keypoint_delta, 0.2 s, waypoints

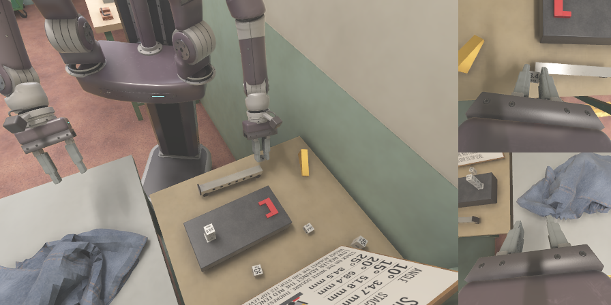R -360 496 290, 35 74 -57, -86 1 -51, 46. L 128 623 439, 16 84 -51, -96 0 -29, 21. Base. Camera 701, 3 81 59, 100 -4 0

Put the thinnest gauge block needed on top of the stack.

R500500500 L470484452520504511480504501 B500500500
